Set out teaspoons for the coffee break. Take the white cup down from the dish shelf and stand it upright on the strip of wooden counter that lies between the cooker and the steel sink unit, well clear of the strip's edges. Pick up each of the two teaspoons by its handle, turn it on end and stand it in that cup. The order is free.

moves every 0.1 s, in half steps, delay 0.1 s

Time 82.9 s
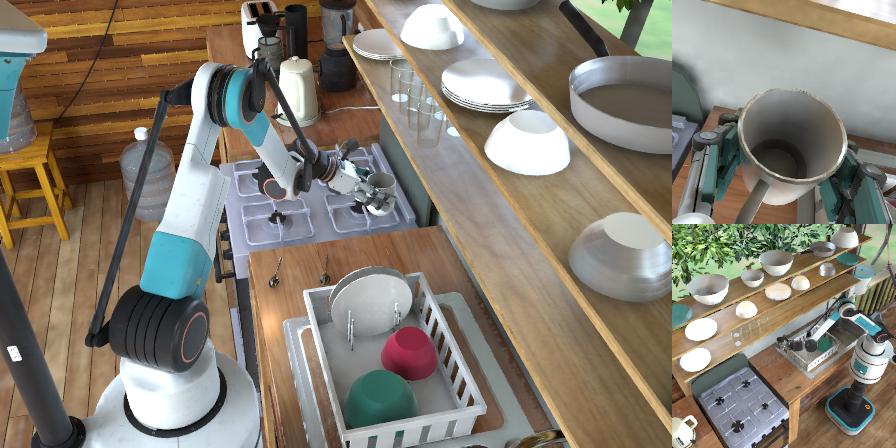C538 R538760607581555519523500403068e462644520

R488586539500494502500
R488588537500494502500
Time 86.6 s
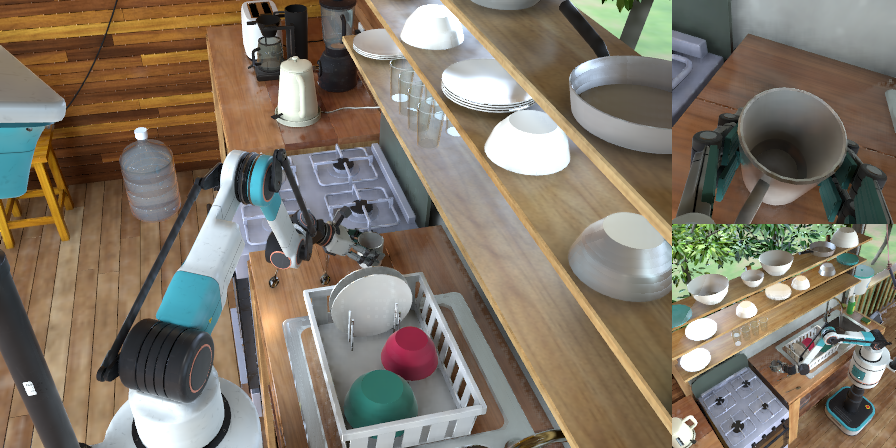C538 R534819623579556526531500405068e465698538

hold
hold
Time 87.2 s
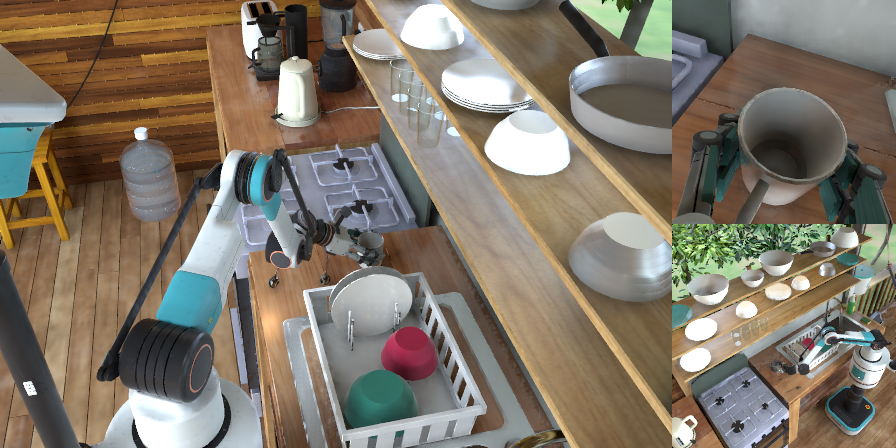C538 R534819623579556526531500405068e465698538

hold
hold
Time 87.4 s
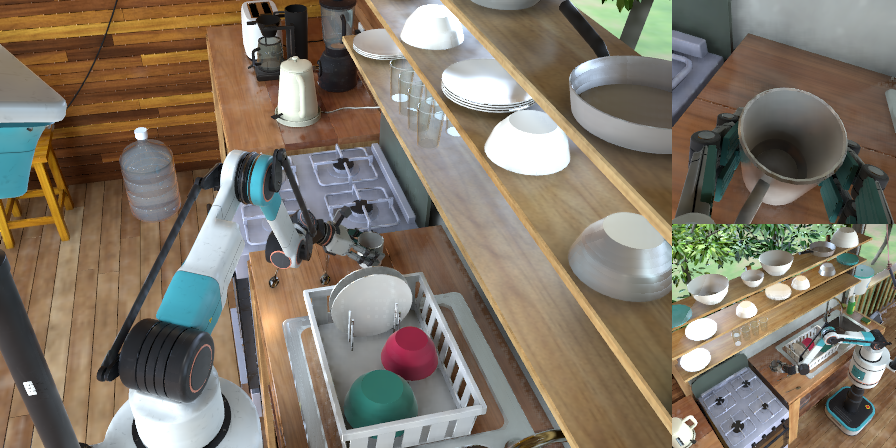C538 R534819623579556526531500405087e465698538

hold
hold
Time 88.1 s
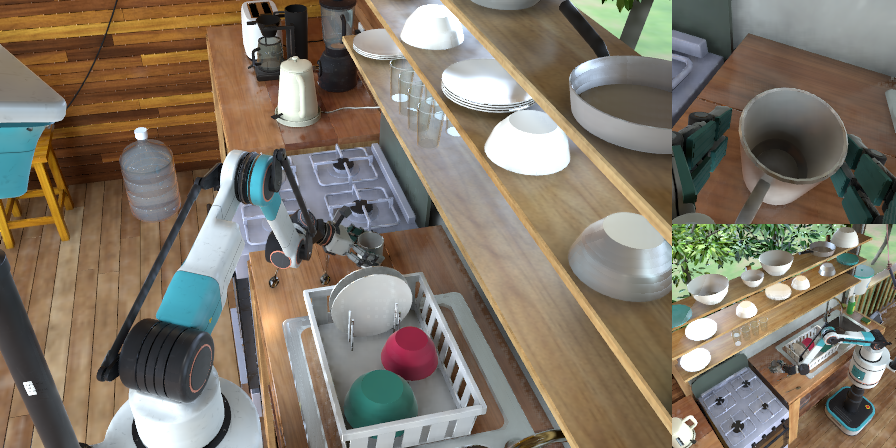C538 R534819623579556526531500405102e464697538

R449462482
R434450479500498500500
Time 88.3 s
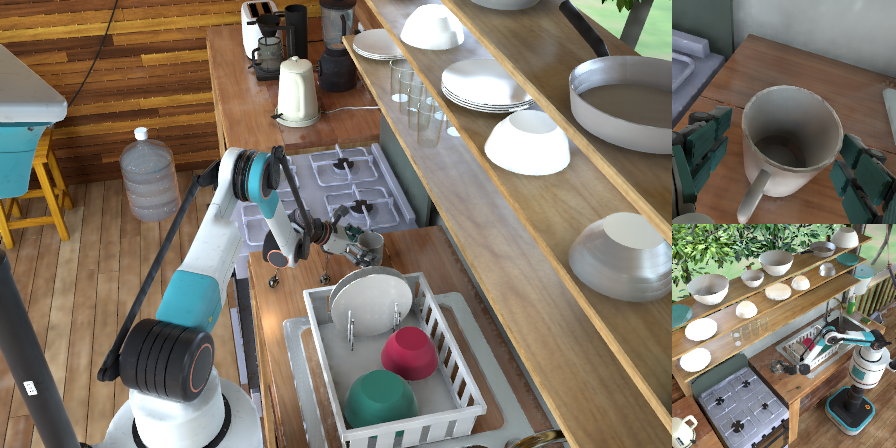C538 R530816621579556526531500405102e461693537

R430452490495490505500
R438460507490482508500
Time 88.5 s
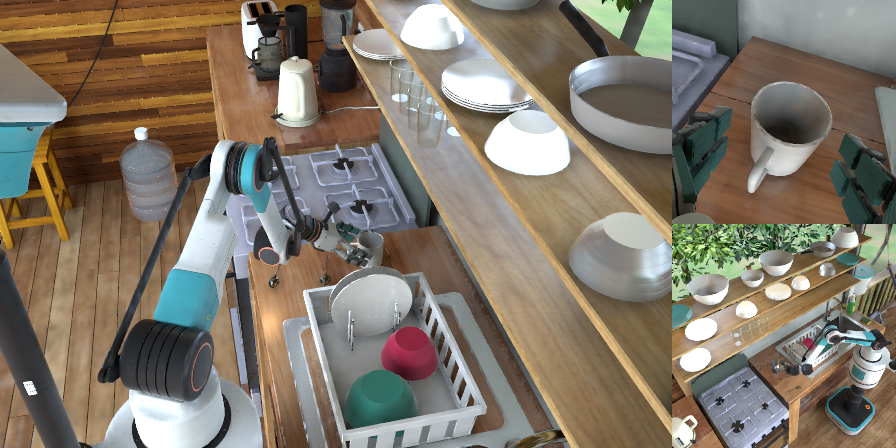C538 R522811619578557527533500406102e457686536

R452472513486476511500
R461482510484472512500
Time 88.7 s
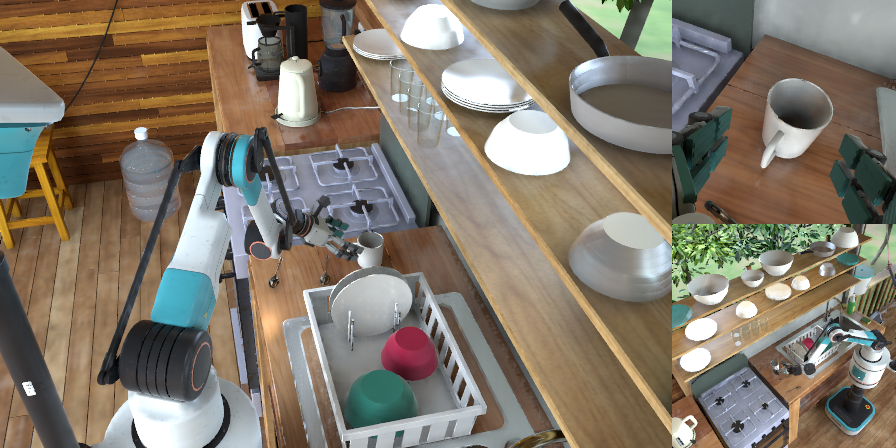C538 R516807621574561530540496409102e455681533

R469490507484470512500
R473494506484470512460
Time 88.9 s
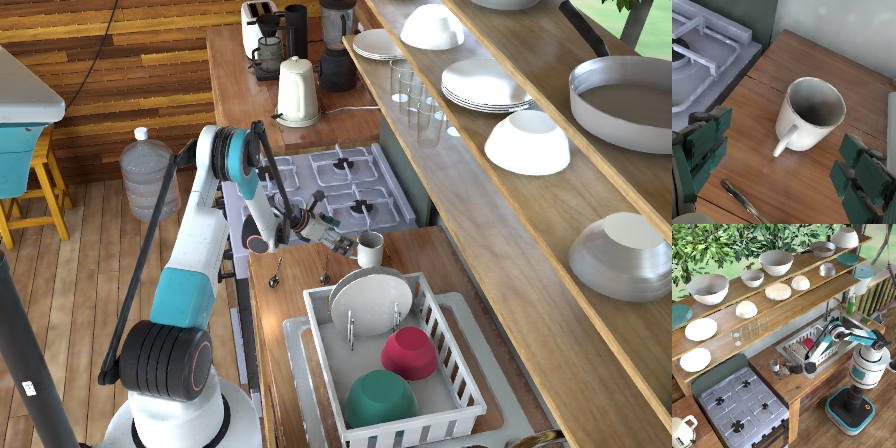C538 R512806622567566534550493414102e455677531

R473498508484470512460
R473500508486470511460
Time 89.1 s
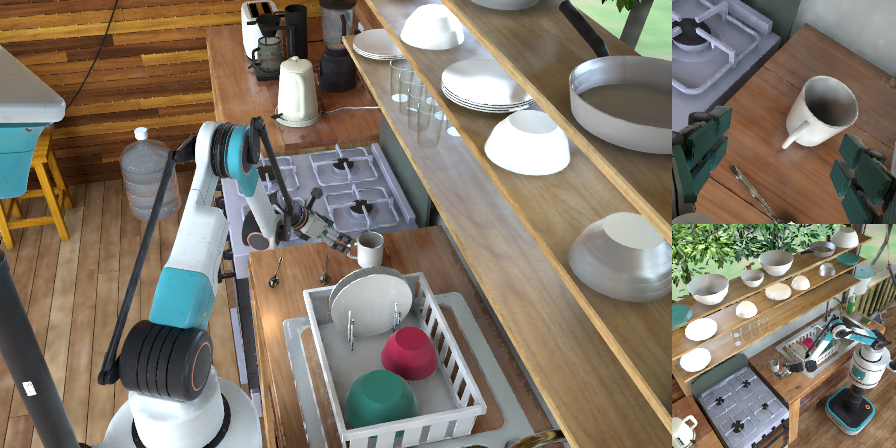C538 R509806623560571537560490421102e456675530

R475500505486470511500
R478502505486470511460
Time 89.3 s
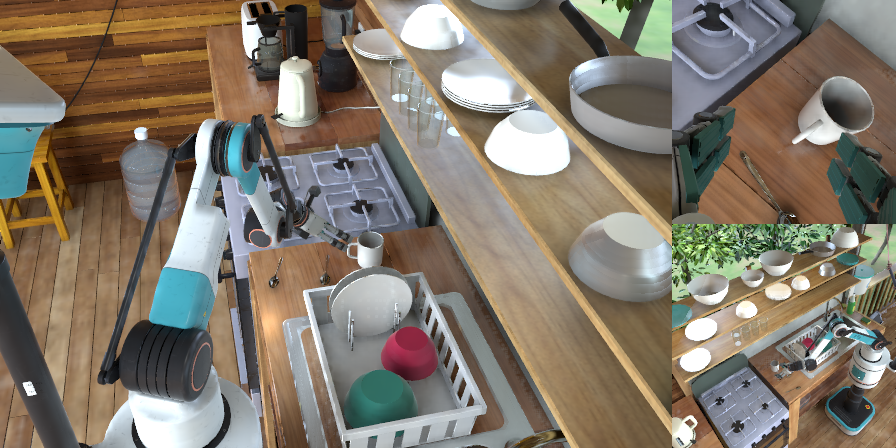C538 R506806624553575539570488429077e457673529

R480506504486470511467
R482508504486470511500
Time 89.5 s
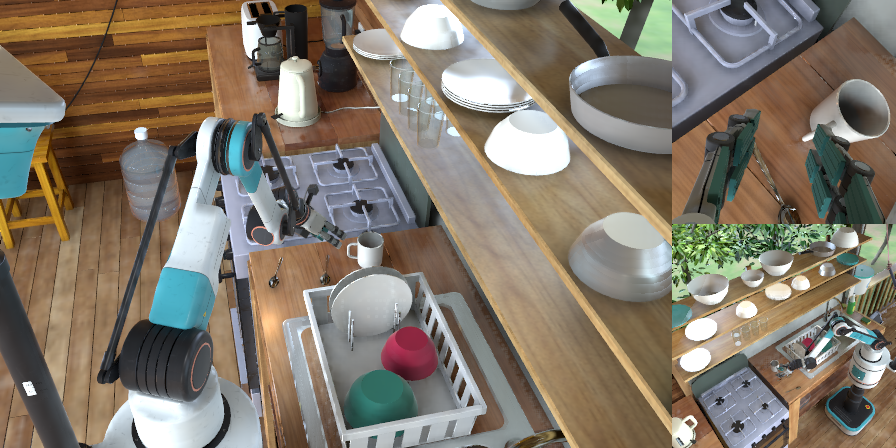C538 R504807625545580540578487438045e458672528

R486510503486470513500
R488512503486470513500
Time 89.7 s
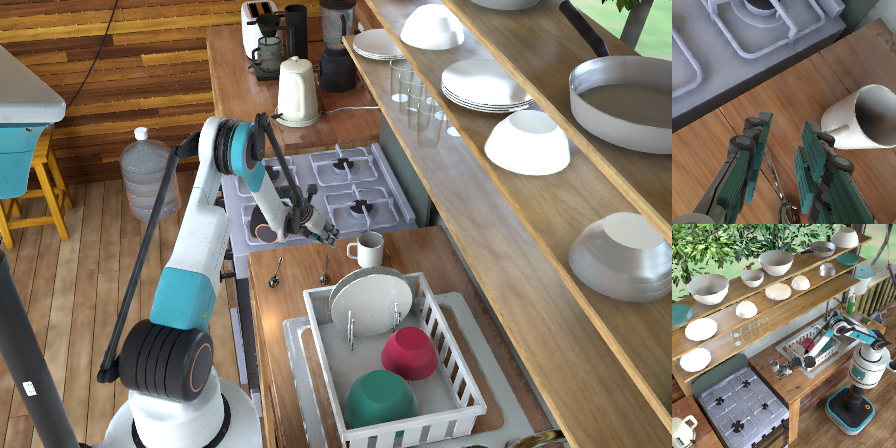C538 R502808625537584541585487449032e460672527

R492516502486470513500
R494516501486470513500
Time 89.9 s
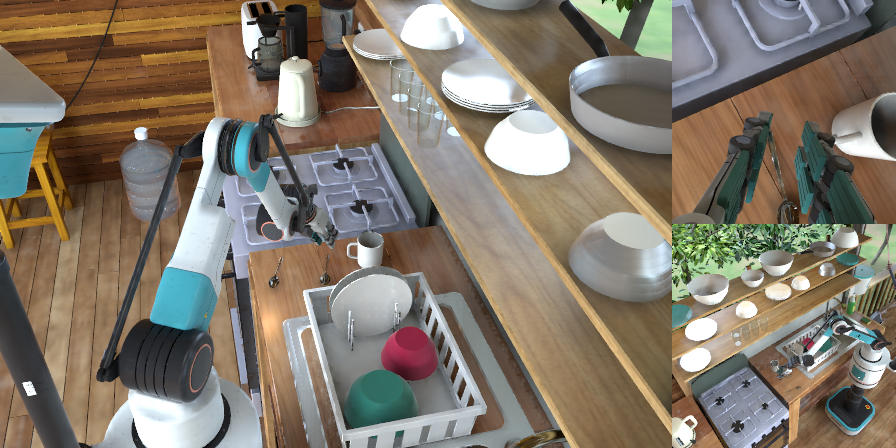C538 R501810626528587540591489459032e462673527

R498518498486470511500
R500518498488470511500
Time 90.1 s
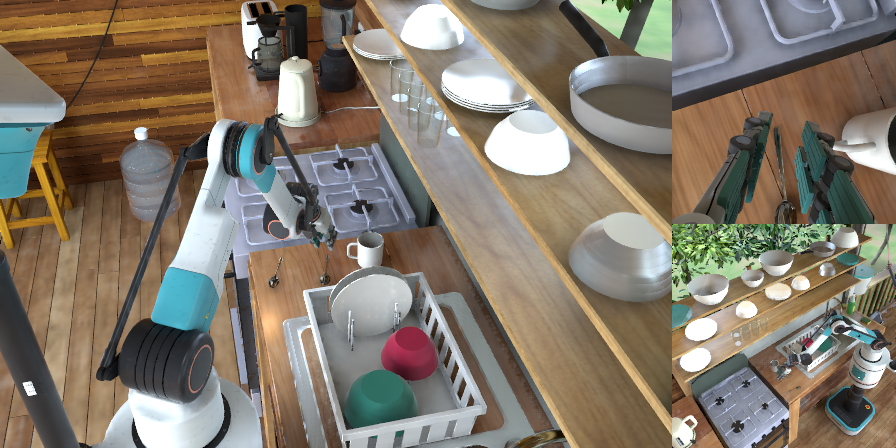C538 R501813626519591538595492471032e465675527

R503520497488470513500
R507522494488472513500
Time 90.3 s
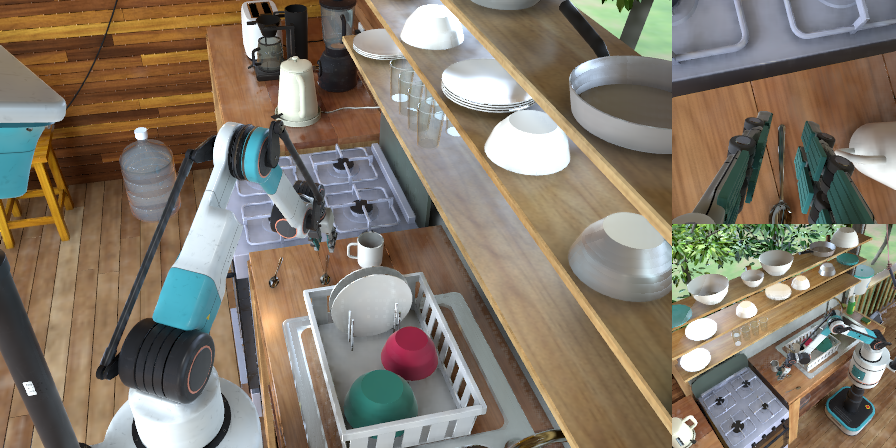C538 R501815626511593535598495482032e468678528

R507524494492480510500
R505524495497490505500
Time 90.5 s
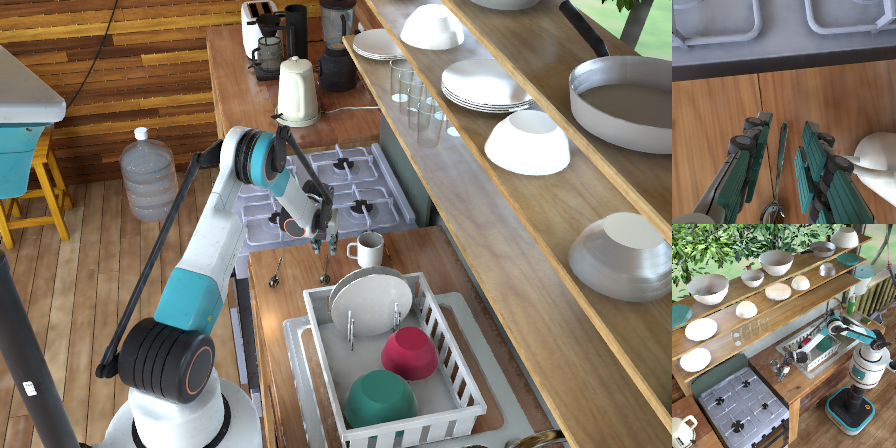C538 R502818626504595532600499492032e470681529

R501514496
hold
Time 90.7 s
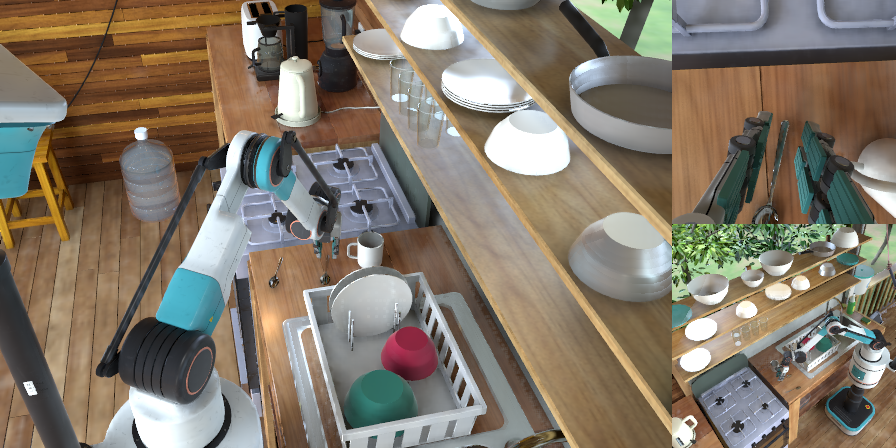C538 R502821626502595531600500495032e471682529

hold
hold
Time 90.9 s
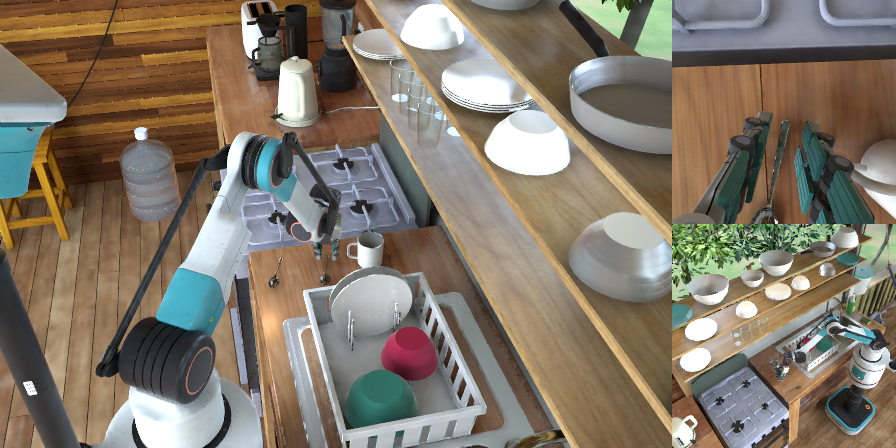C538 R502821625502595531600500495032e471682529

hold
R498502500
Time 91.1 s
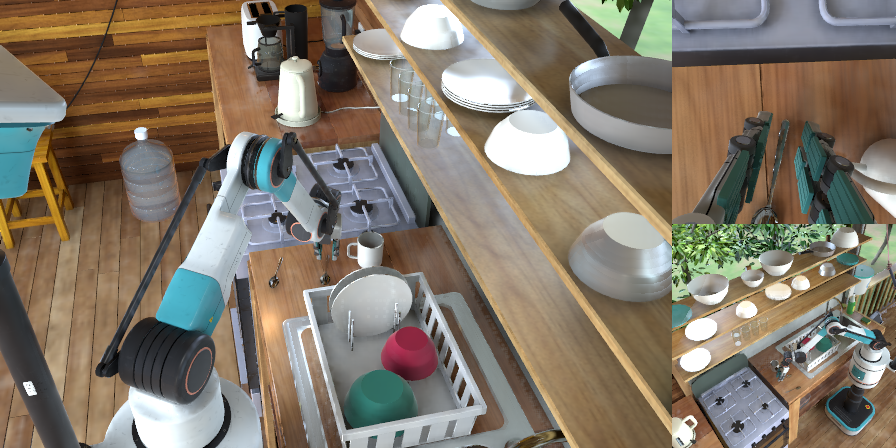C538 R503821625502595531600500495032e471682529

R500506500
R500508498
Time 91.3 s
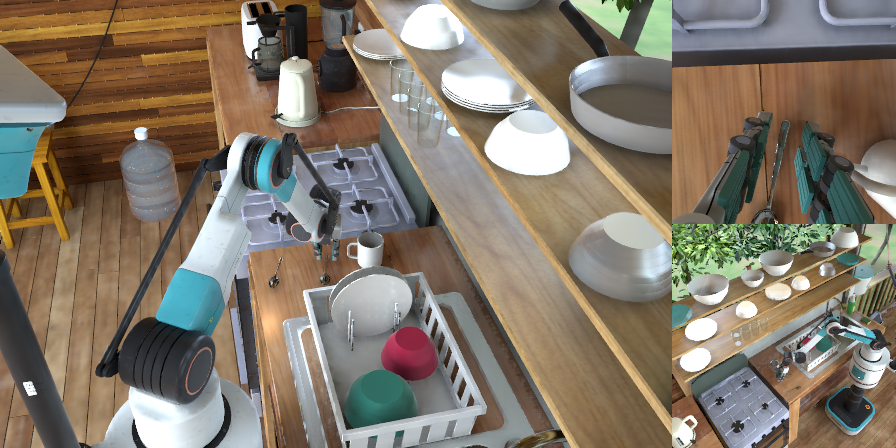C538 R503822626502595531600500495032e471683530

R500508498
R500506498
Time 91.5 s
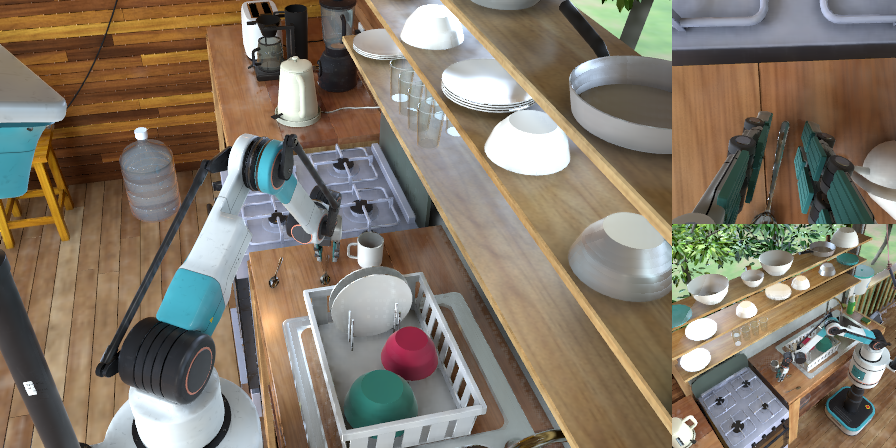C538 R503824626502595531600500495032e472684530

R500506498
R499508496
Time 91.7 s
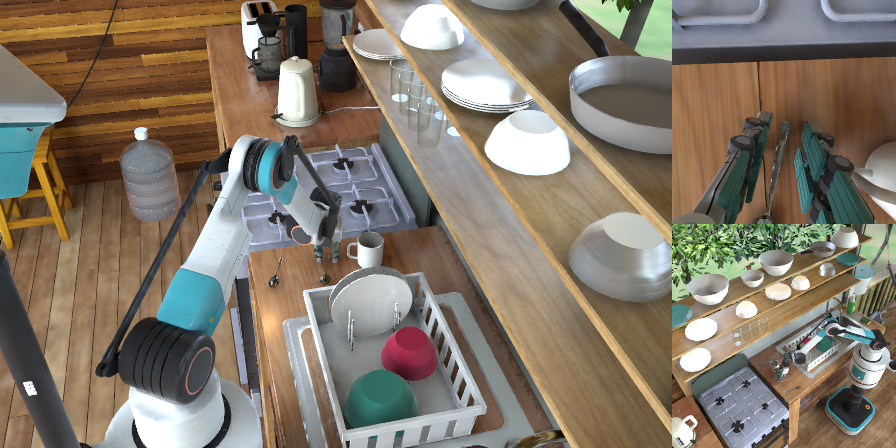C538 R503825626502595531600500495032e472685531

R498508498
R500496498
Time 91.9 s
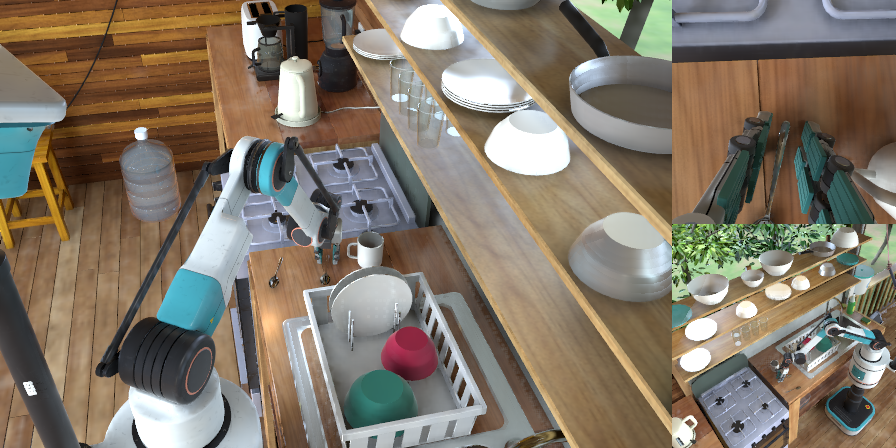C538 R503825626502595531600500495032e472686531

hold
hold
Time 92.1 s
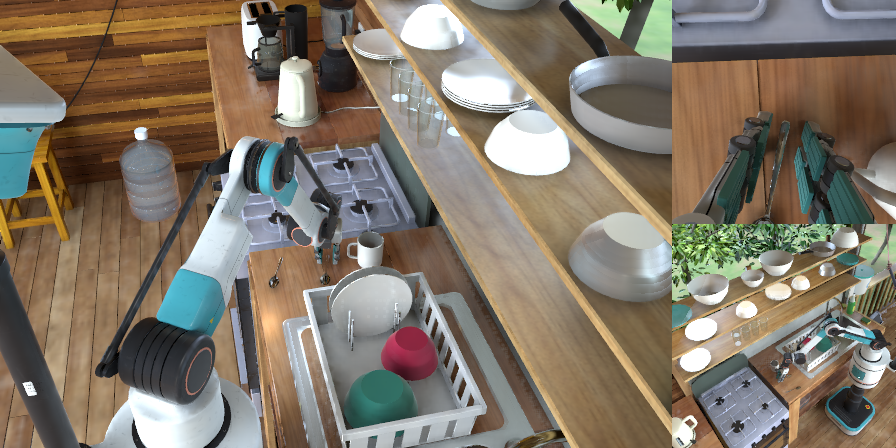C538 R503825626502595531600500495032e472686531

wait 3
R498496498500500500468
hold
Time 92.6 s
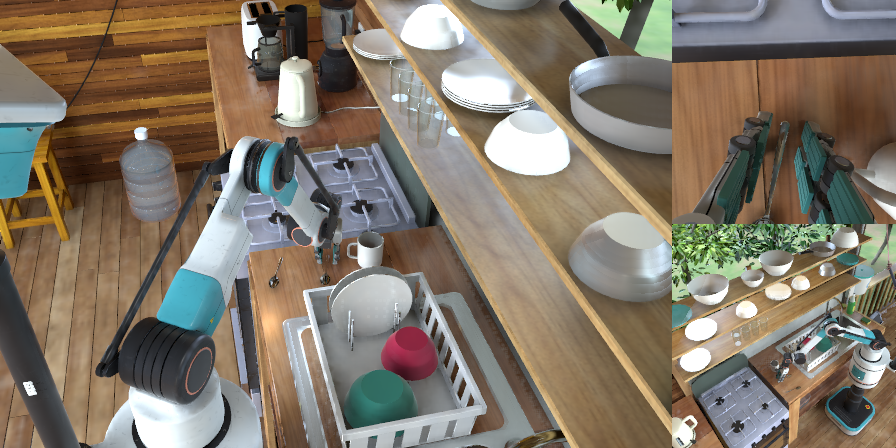C538 R503825626502595531600500495032e472686531

hold
hold
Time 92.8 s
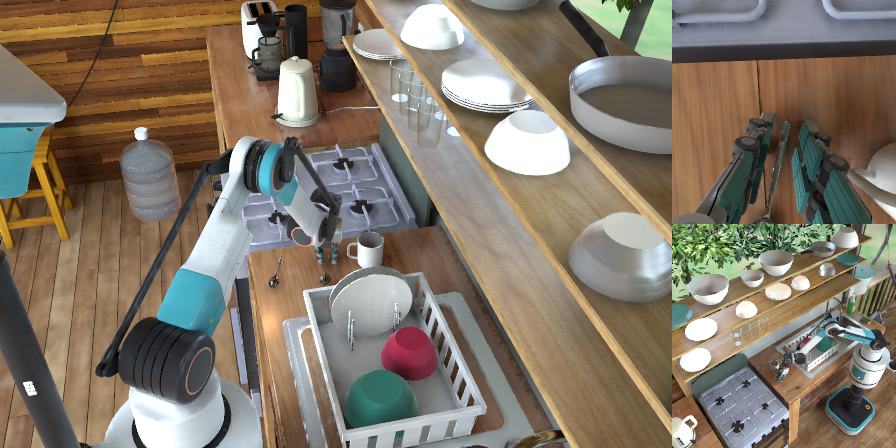C538 R503825626502595531600500495007e472686531

hold
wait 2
R497484497
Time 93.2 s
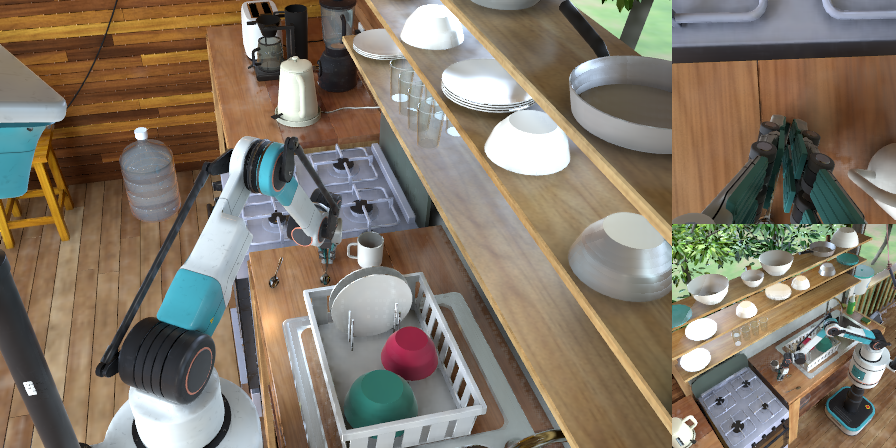C538 R503825626502595531600500495007e472686531

R497466497
R500466498
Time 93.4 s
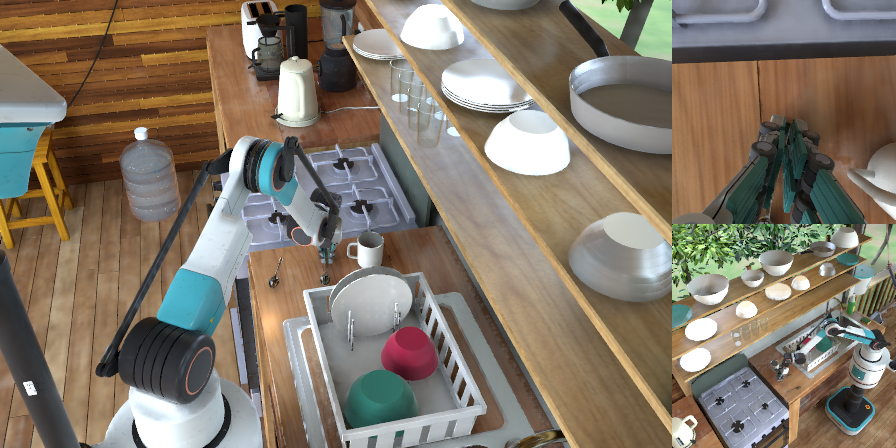C538 R503823626502595531600500495007e471683530

R500482498
hold
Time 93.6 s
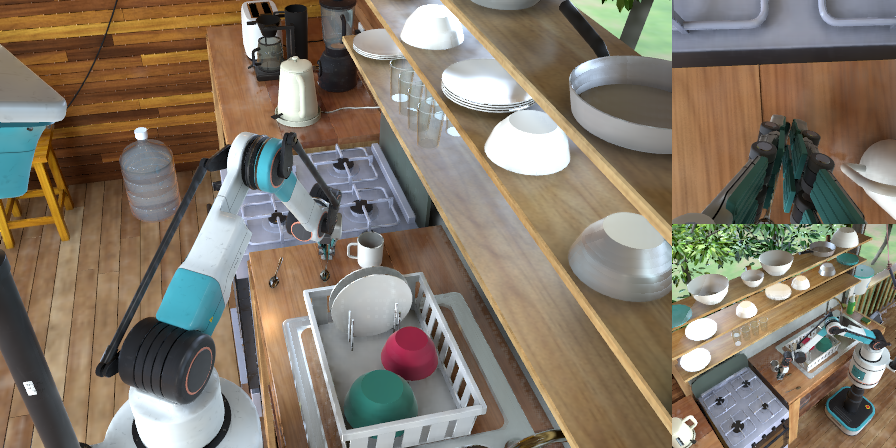C538 R503820626502595531600500495007e471682529

hold
R497494497
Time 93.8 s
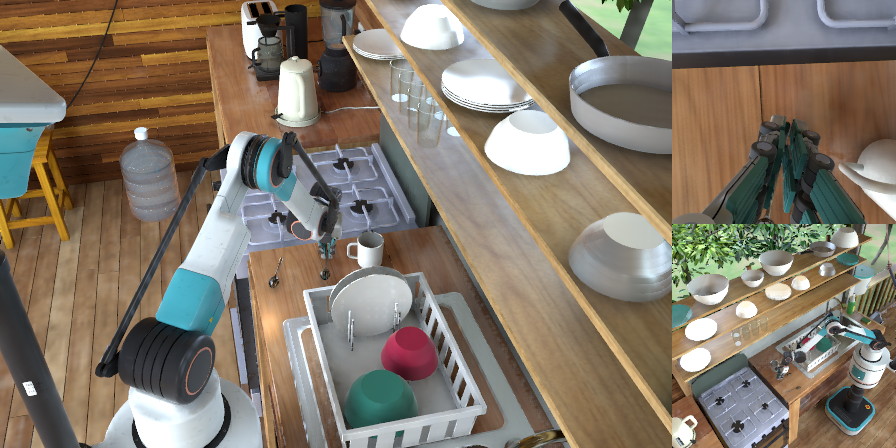C538 R503820626502595531600500495007e471682529

R499482496502504498500
R502468498505508495500
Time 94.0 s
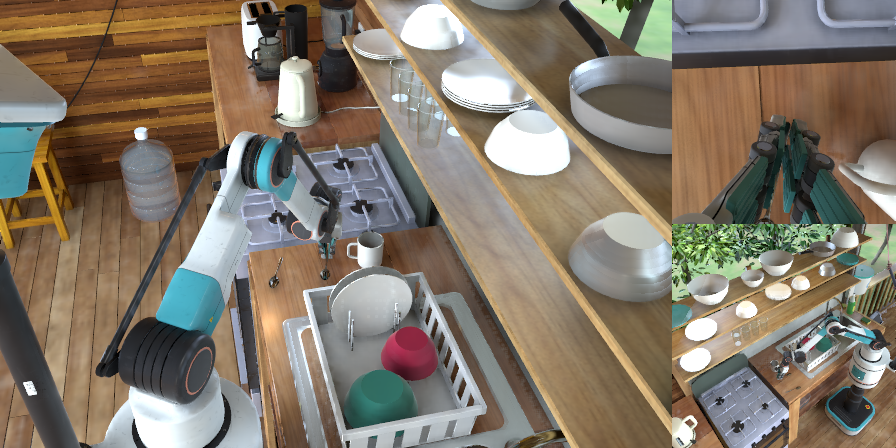C538 R503820626502595531600500494007e471681529

R505458497512516487500
R509452496517522482500
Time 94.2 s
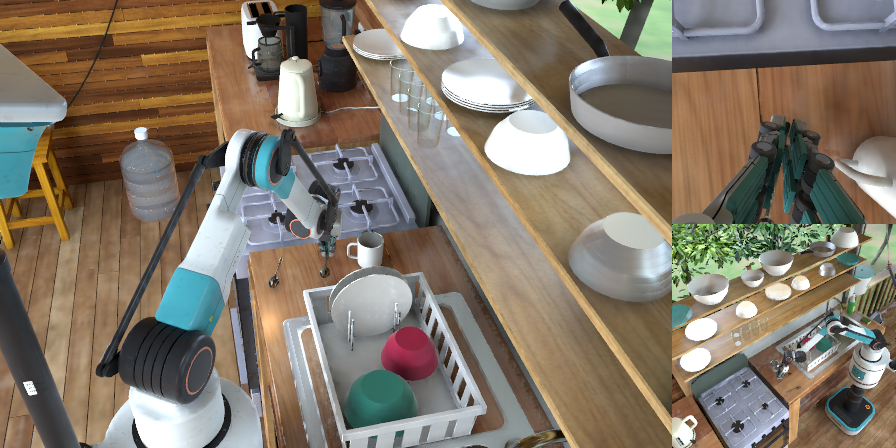C538 R503816626506594533599497490007e469677527

R512450497518524480500
R516452497520526479500
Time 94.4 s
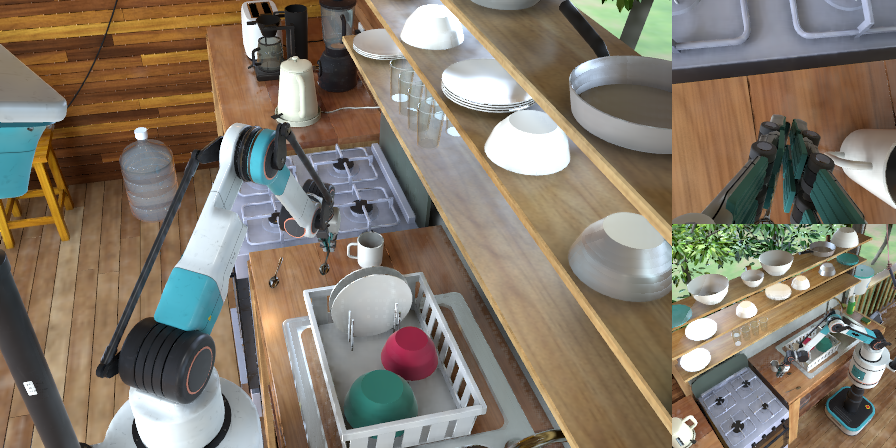C538 R505811625516591539598491481007e467673525

R518456496521526481500
R518456496521524481500
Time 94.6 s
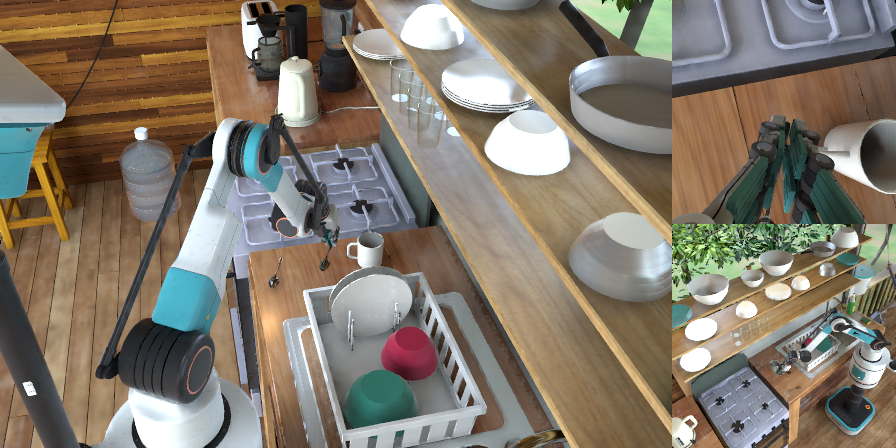C538 R507806625526586543595486470007e464670524

R522456497520524479500
R526456496520524479500
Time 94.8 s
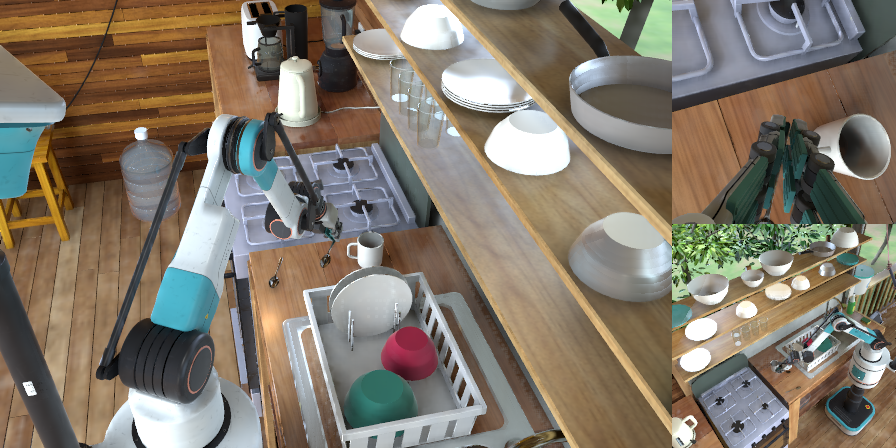C538 R509802625536581547590482461007e462668523

R528458496521524481500
R528458496522524481500
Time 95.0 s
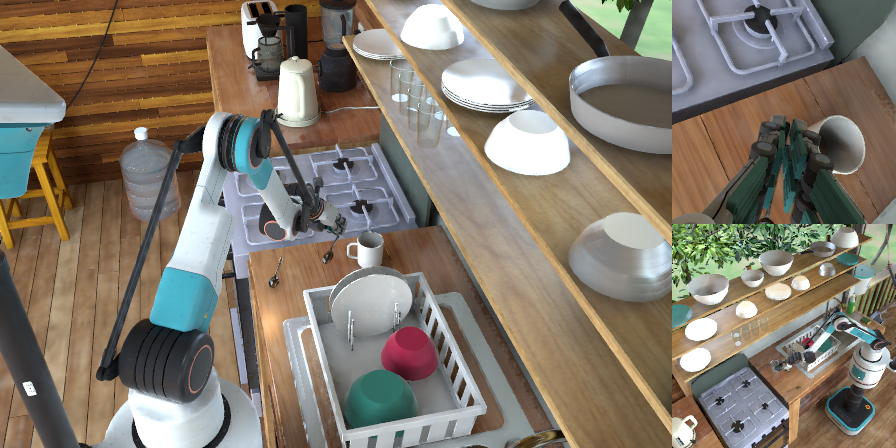C538 R512797625546574549585479451007e461667523

R530458496522524481500
R532460495522524479500
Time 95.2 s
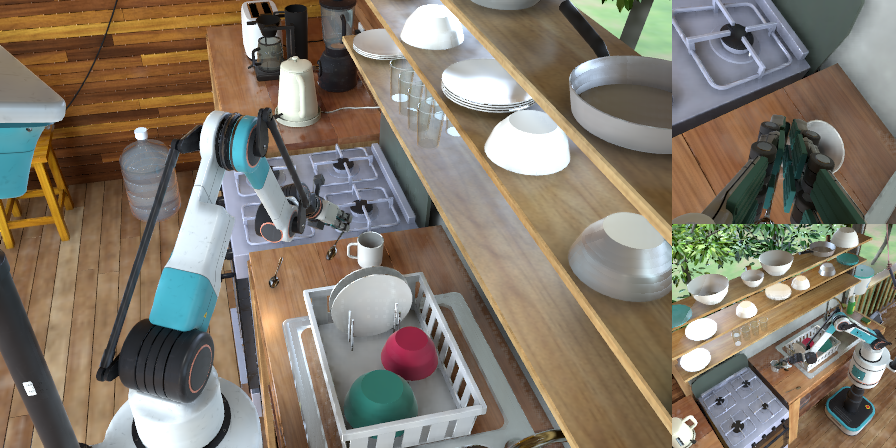C538 R515793625556566551579478442007e460667523

R532460495522522479500
R532460497524522480500
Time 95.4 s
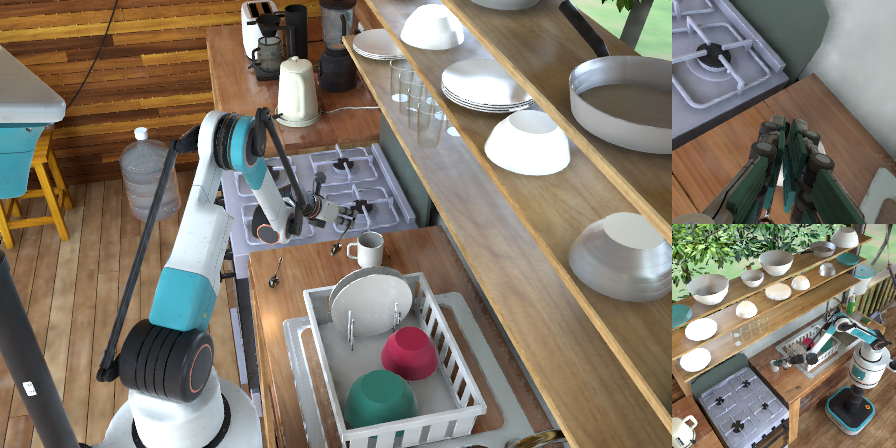C538 R519789625565557551571478434007e459668524

R532460495524522480500
R532462495524522480500
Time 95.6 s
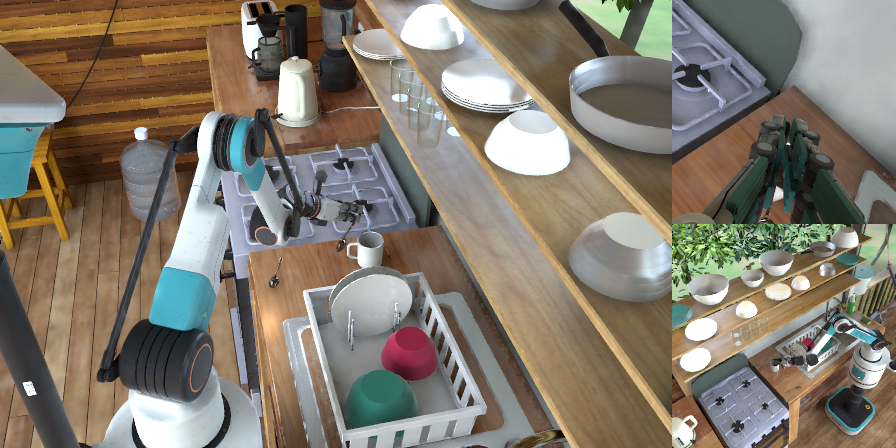C538 R523785625572548550564480426007e459669525

R532464495524522480500
R533466493524522478500
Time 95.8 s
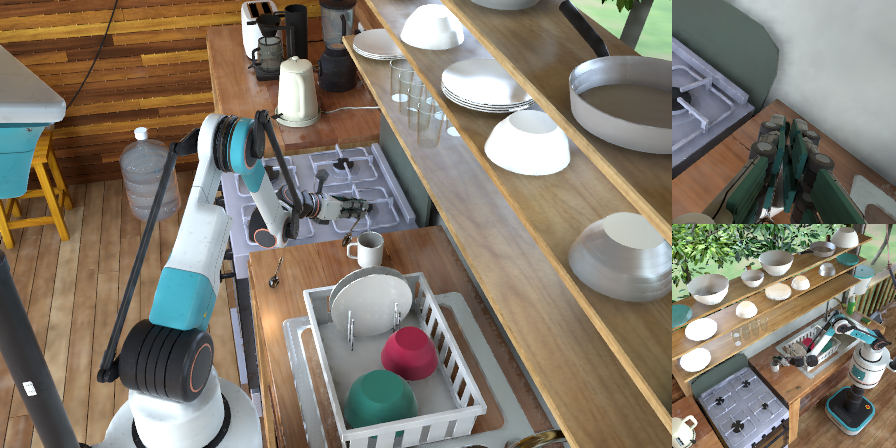C538 R526781625579538548557483419007e459671527

R531468493524522478500
R527472494524522480500
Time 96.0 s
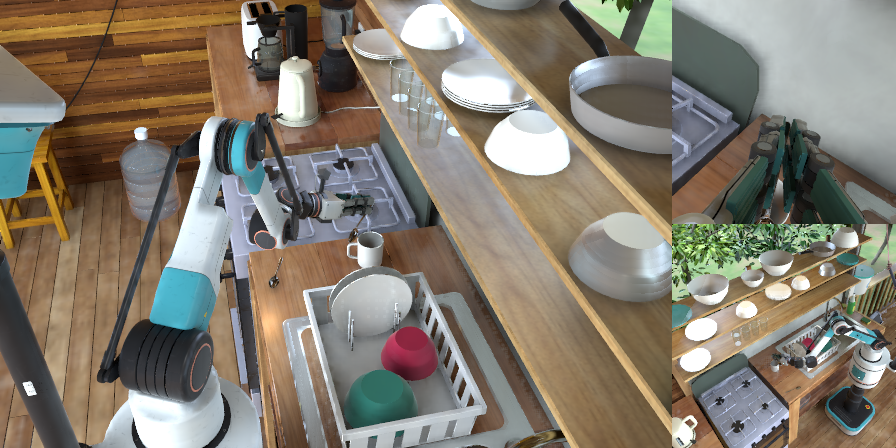C538 R530777624585527544549486414007e459675529

R525478495524520480500
R523486495524520480500
